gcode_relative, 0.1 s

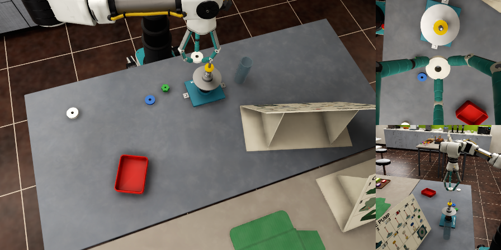R 490 -34 1086, 0 0 -100, 92 -39 0, 32, tips 0 -22 199, 19 12 199, -20 12 199. Base. Camera 934 -310 1791, -32 19 -93, 43 90 4

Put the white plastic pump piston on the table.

G91 G1 X0.3 Y-23.7 Z-2.6 A0.0 B0.0 C0.0 S17.2
